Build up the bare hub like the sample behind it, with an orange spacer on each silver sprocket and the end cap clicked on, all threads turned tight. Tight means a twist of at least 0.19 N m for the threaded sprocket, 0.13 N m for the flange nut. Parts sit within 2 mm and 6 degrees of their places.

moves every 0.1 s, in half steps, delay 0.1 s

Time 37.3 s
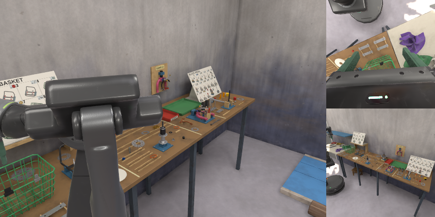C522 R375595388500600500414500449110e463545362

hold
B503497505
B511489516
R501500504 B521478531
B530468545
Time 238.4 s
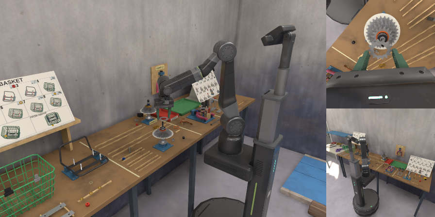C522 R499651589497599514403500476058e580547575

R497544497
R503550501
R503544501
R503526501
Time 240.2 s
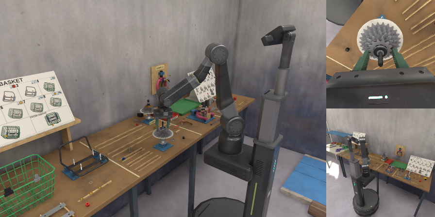C522 R498667589496599515403500476058e570549573

hold
R501500502500500500510
R501500502500500500509
hold
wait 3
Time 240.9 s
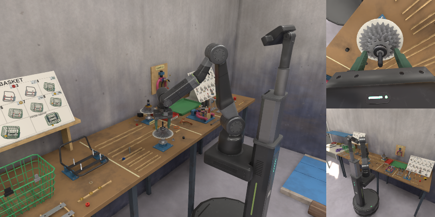C522 R498667589496599515403500475067e570549573

R502484499
R502460499
R503438501
R503428501
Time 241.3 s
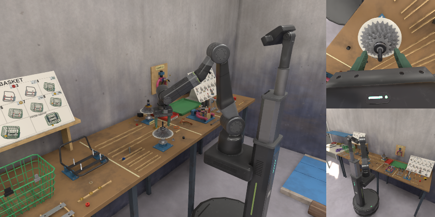C522 R498659589496599515403500476067e575548574

R505442509
R509472520500502500500
R518502545498508501485
R528526573496516501500
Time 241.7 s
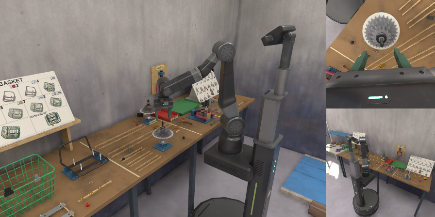C522 R500652594496599514402499478067e581546576

R538542593494526502500
R542550600492532503500
R543552602492536503500
R540552600492540503500
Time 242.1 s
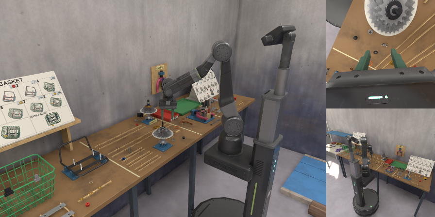C522 R509663615497600509400497501052e577547582

R540554598494542500500
R540556598494542500500
R539558597494540500500
R540558594494538500500
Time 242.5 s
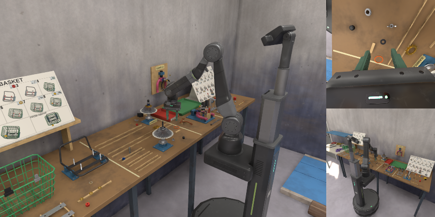C522 R517675636499600504405498532052e568551593

R536556583496532499500
R529552568497522499500
R521546552497514499500
R515540535500510500500
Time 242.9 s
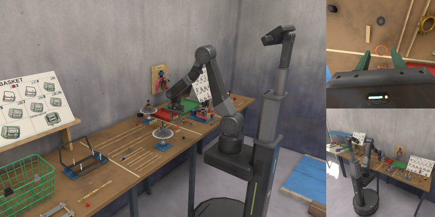C522 R523687652500600500413500549052e561557606

R509530518500506500500
R504512505
hold
R502498499
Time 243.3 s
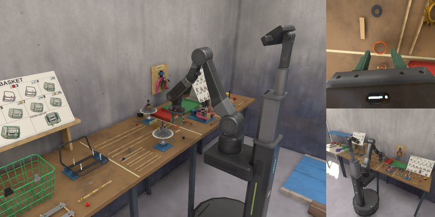C522 R524691655500600500414500551052e559559609

hold
R502508499
R501522497
R501530497
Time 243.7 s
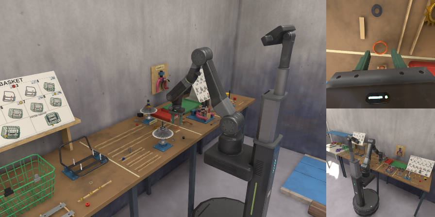C522 R524693655500600500414500551052e557560611

R502528499
R502522499
R501514497
R501508497
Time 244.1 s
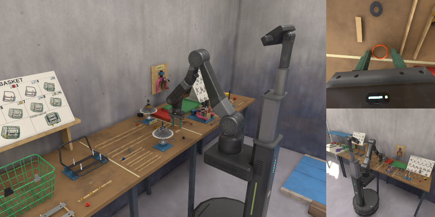C522 R524698655500600500414500551052e554562613

hold
hold
R502500499500500500479
hold
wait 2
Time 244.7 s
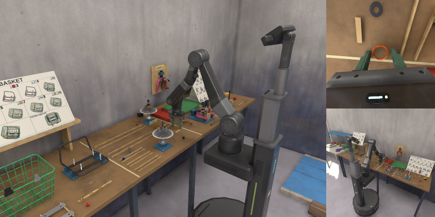C522 R524699655500600500414500551043e554563613

hold
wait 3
R502494499
R501486497
R500470494501498502500
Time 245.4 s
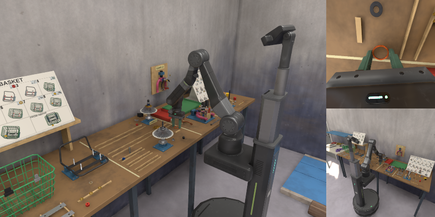C522 R524698655500600500414500551042e554562612

R497456486500496500500
R492444471500492500500
R484436455500486500500
R477430436500480500500
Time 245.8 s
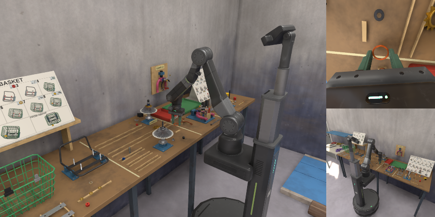C522 R523688650500600500412500547042e561556604

R471426419500476500500
R468428410500472500500
R466432404497468499500
R465436402497466499500
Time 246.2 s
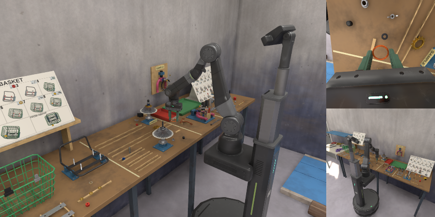C522 R516672632500600501404500529042e571550590

R462438401498464501500
R461442397498466501500
R461446397498468501500
R463452403498474501500
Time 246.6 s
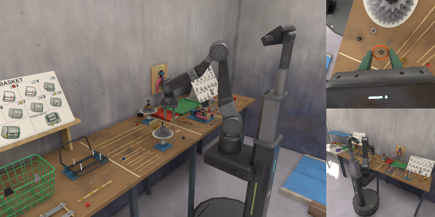C522 R508659610500600500400500503042e578547581

R466458412497478499500
R469468426497484499500
R476480439498488501500
R485498459
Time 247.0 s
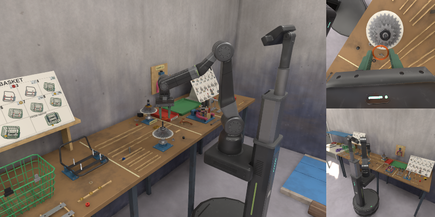C522 R501651592501600500401501488042e579547577

R491514476500498500500
R495532491
R499544498
R501546502
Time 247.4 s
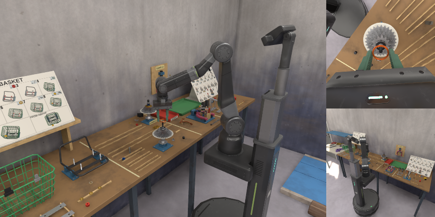C522 R499655587501600500401501486042e575548576

R503542501
R503524501
hold
hold
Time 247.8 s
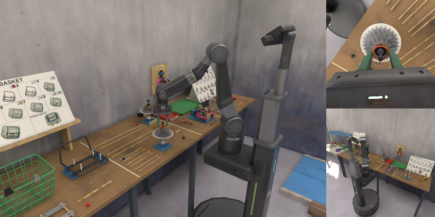C522 R499663587501600500401501486042e572549575

hold
hold
R500502500
R500506500
R502508499
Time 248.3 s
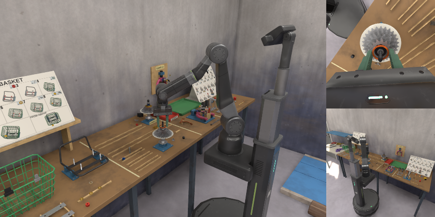C522 R499663587501600500401501486042e571549575

R503508501
R503508501
R501508502
R502508499
